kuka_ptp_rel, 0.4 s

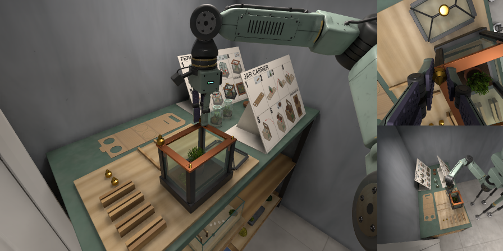R joints 65 114 -75 110 118 -95 159, 650 -31 177, 0 0 -100, -94 33 0, 17. Torso joints 604. Base. Camera 312 295 444, 66 -53 -53, -64 -77 -1

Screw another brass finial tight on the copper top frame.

PTP_REL {A1 0.20, A2 0.69, A3 -0.43, A4 -0.02, A5 0.52, A6 0.66, A7 5.71}
GRIP(0.1)
